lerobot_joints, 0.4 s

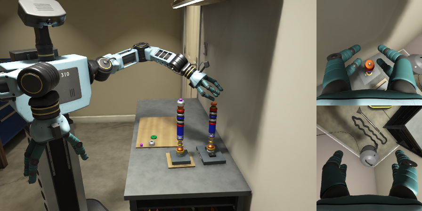R joints 108 35 -96 82 -76 97 136, 530 -172 312, 0 0 -100, 0 100 0, 112, tips 19 -66 131, 19 66 131, -19 66 131, -19 -66 131. L joints 42 104 -44 111 -120 41 -41, 534 535 330, 79 26 -56, 31 -95 -1, 37, tips 19 26 131, 19 -27 131, -19 -26 131, -19 26 131. Torso joints 694. Base. Camera 1075 -319 658, -68 63 -36, 69 73 -2
{"right_j1.pos": 107.6, "right_j2.pos": 35.4, "right_j3.pos": -95.6, "right_j4.pos": 81.6, "right_j5.pos": -76.5, "right_j6.pos": 96.7, "right_j7.pos": 136.2, "right_grip.pos": 100, "right_thumb_x.pos": 18.6, "right_thumb_y.pos": -65.8, "right_thumb_z.pos": 131.2, "right_index_x.pos": 18.6, "right_index_y.pos": 65.7, "right_index_z.pos": 131.2, "right_middle_x.pos": -18.6, "right_middle_y.pos": 65.7, "right_middle_z.pos": 131.2, "right_ring_x.pos": -18.6, "right_ring_y.pos": -65.7, "right_ring_z.pos": 131.2, "left_j1.pos": 42.3, "left_j2.pos": 103.9, "left_j3.pos": -43.5, "left_j4.pos": 111.0, "left_j5.pos": -120.0, "left_j6.pos": 40.5, "left_j7.pos": -40.9, "left_grip.pos": 33, "left_thumb_x.pos": 18.6, "left_thumb_y.pos": 26.4, "left_thumb_z.pos": 131.2, "left_index_x.pos": 18.6, "left_index_y.pos": -26.8, "left_index_z.pos": 131.0, "left_middle_x.pos": -18.6, "left_middle_y.pos": -26.3, "left_middle_z.pos": 131.0, "left_ring_x.pos": -18.6, "left_ring_y.pos": 26.4, "left_ring_z.pos": 131.0, "t1.pos": 694.0, "forward.pos": 0.0, "left.pos": 0.0, "turn_left.pos": 0.0}

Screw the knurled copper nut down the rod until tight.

{"right_j1.pos": 107.6, "right_j2.pos": 35.4, "right_j3.pos": -95.6, "right_j4.pos": 81.5, "right_j5.pos": -76.5, "right_j6.pos": 96.7, "right_j7.pos": 136.2, "right_grip.pos": 100, "right_thumb_x.pos": 18.6, "right_thumb_y.pos": -65.8, "right_thumb_z.pos": 131.2, "right_index_x.pos": 18.6, "right_index_y.pos": 65.7, "right_index_z.pos": 131.2, "right_middle_x.pos": -18.6, "right_middle_y.pos": 65.7, "right_middle_z.pos": 131.2, "right_ring_x.pos": -18.6, "right_ring_y.pos": -65.7, "right_ring_z.pos": 131.2, "left_j1.pos": 42.7, "left_j2.pos": 107.5, "left_j3.pos": -45.7, "left_j4.pos": 112.2, "left_j5.pos": -119.4, "left_j6.pos": 38.4, "left_j7.pos": -39.3, "left_grip.pos": 33, "left_thumb_x.pos": 18.6, "left_thumb_y.pos": 25.8, "left_thumb_z.pos": 131.1, "left_index_x.pos": 18.6, "left_index_y.pos": -26.3, "left_index_z.pos": 131.4, "left_middle_x.pos": -18.6, "left_middle_y.pos": -26.8, "left_middle_z.pos": 131.3, "left_ring_x.pos": -18.6, "left_ring_y.pos": 27.0, "left_ring_z.pos": 130.8, "t1.pos": 693.9, "forward.pos": 0.0, "left.pos": 0.9, "turn_left.pos": -1.1}
